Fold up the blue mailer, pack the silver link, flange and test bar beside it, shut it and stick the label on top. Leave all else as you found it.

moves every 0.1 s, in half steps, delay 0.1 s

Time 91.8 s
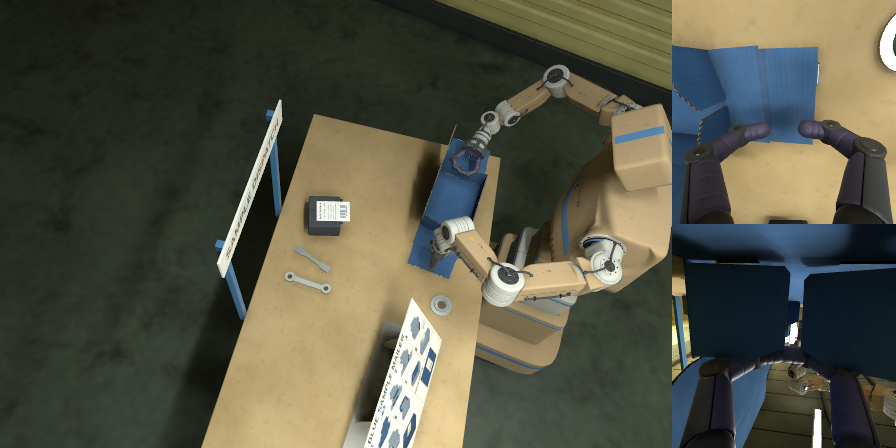C563 R635911516449522417586502448000t500493629i500503630e717859584 L606914435508598518464520409028t500522630i500478631e629829380

L497558487494500502500
L502534499
hold
L504500502
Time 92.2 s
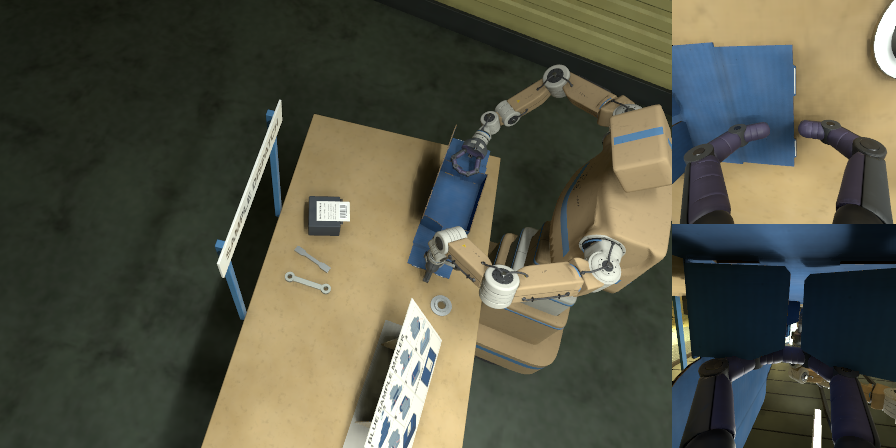C563 R635911516449522417586502448000t500493629i500503630e717859584 L604925431506599514464516408028t500522630i500478631e629834381

hold
L503500500
L501512502
L501524502500498500500
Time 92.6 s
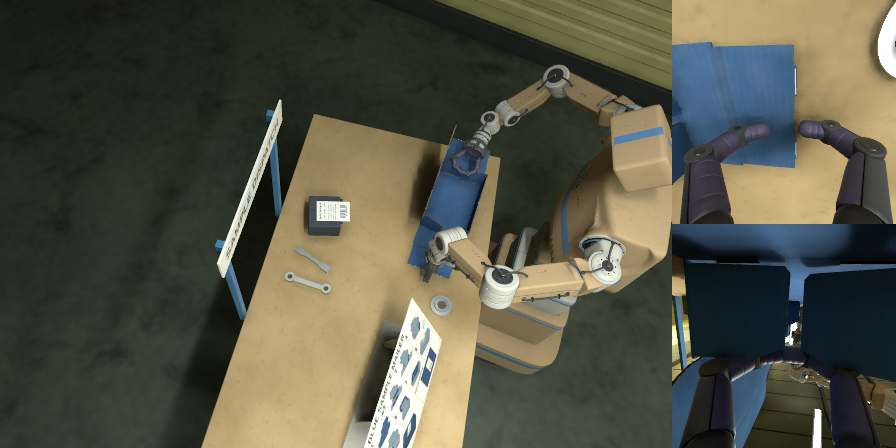C563 R635911517449522417586502448000t500493629i500503630e717859584 L604926431506599515464516408028t500522630i500478631e629834380

L505520506
L506506510
L509500513
L507498515t500501501
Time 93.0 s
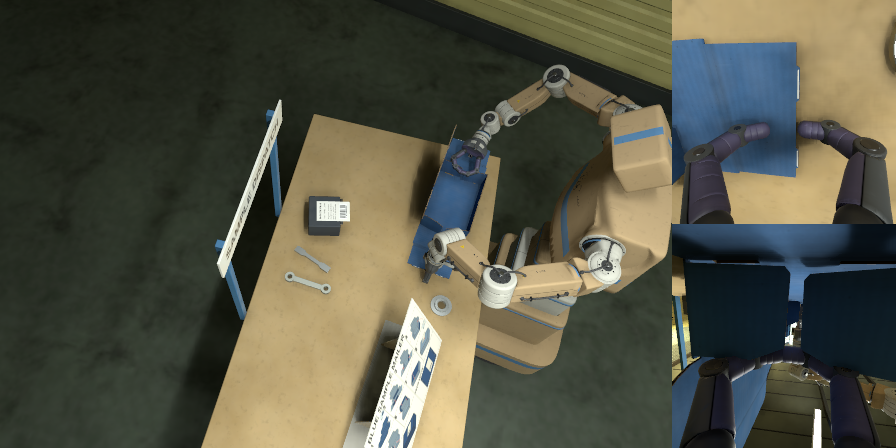C563 R635911516449522417586502448000t500493629i500503630e717859584 L605929432506599514464515408027t500522629i500478631e629836382

L506488510506500498500
L505476506513500497500
L504464505520500493500
L504456507526500491500t500496499
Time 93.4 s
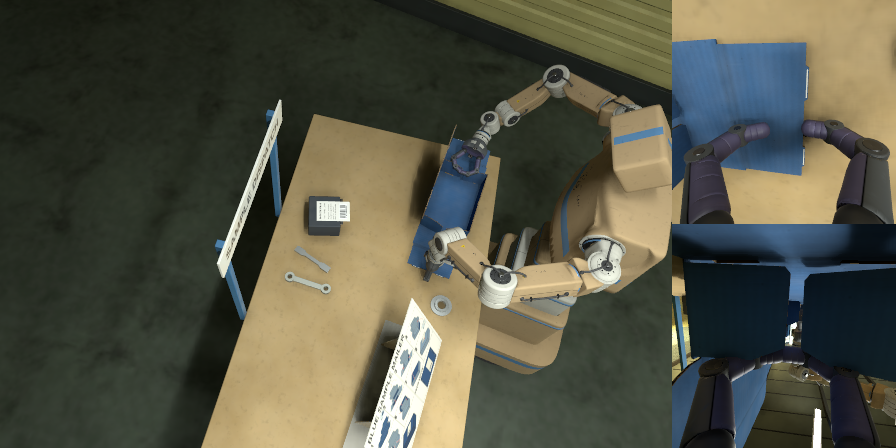C563 R635911516449522417586502449000t500493629i500503630e717859584 L605927433507598518465519408031t500526631i500478631e629836380

L508454512531500487500t500495498
L509456516534500487500
L508464519532502494500t500493497
L510474518528502499500t500493498
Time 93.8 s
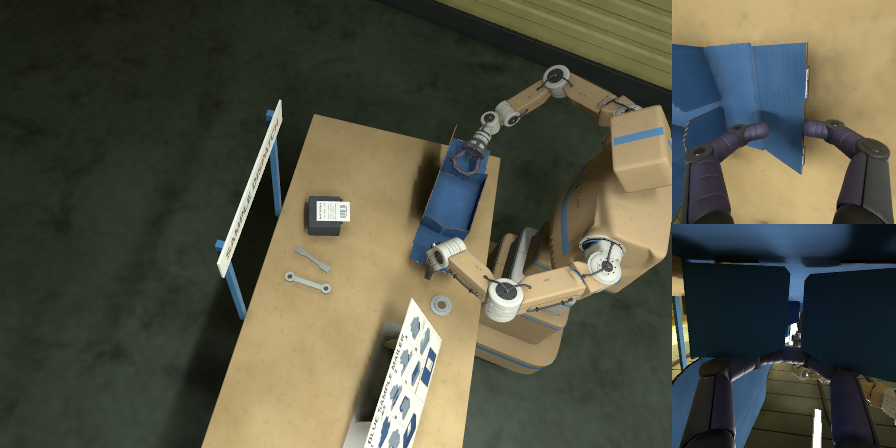C563 R635911516449522417586502448000t500493629i500503630e717859584 L606919435514592537468540414031t500526631i500478631e631835371

L510478518525502502500t500493498
R508520501 L510480518523502502500
L510484518523502502500t500497501
L511486517524502503500
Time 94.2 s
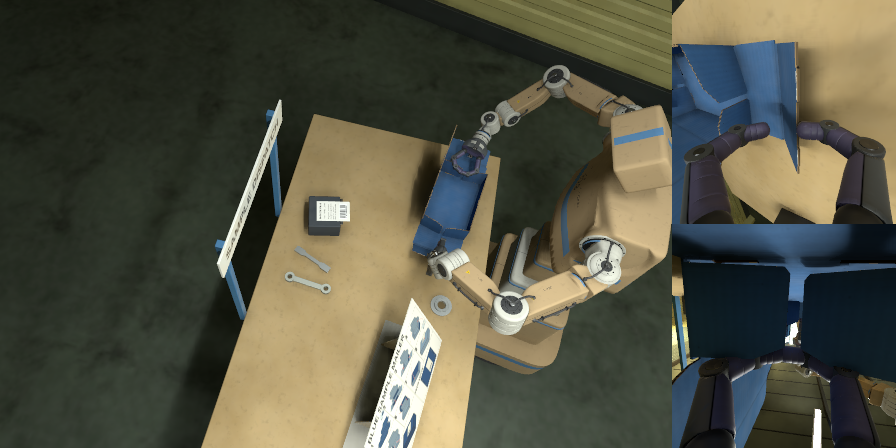C563 R635911516449522417586502448000t500493629i500503630e717859584 L607914438514584552466554423025t500520628i500478631e634837363

L511488517524502503500t500500503
L511490517523502502500t500502503
L511498517517502501500t500503504
L511506517t500505504e497506503
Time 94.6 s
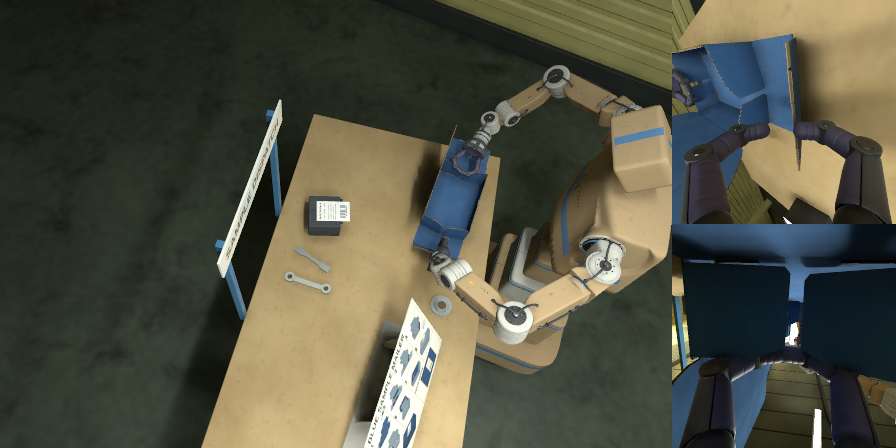C563 R635911516449522417586503448000t500493629i500503630e717859584 L608911441513575565464564432023t500517627i500478631e637840358

L509522513490500498500t500506505
L506534510475498495500t500509507
L505532506478498495500t500511509
R508522501 Lt500515512
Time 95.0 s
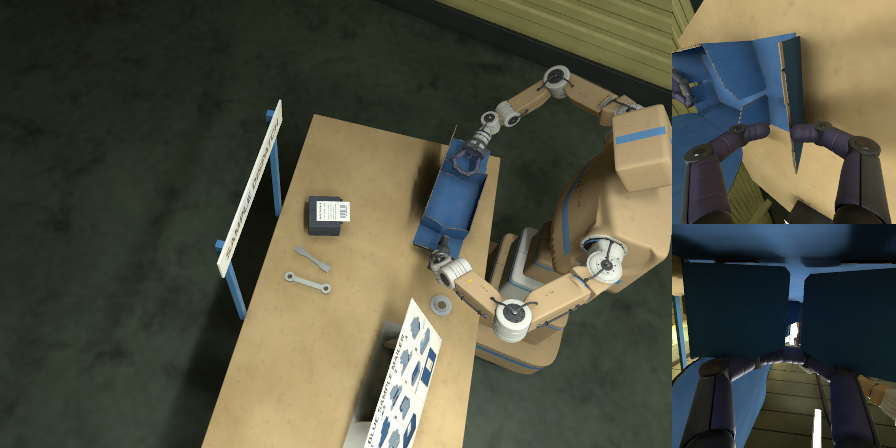C563 R635911516449522417586503448000t500493629i500503630e717859583 L608913442513578561465561429018t500513622i500478631e636839361

hold
hold
R510520499 Lt500500499
Lt500498498
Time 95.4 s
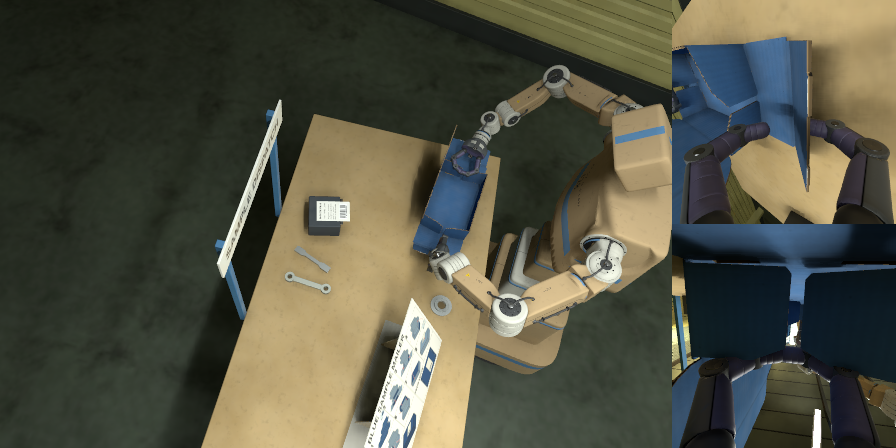C563 R635911516449522417586503448000t500493629i500503630e717859584 L609916443514580558466559427033t500528634i500478631e635840363

Lt500497498
L504506507492500499500t500497497i500505500
L506524516477500498500
L508536522466500497500i500505500
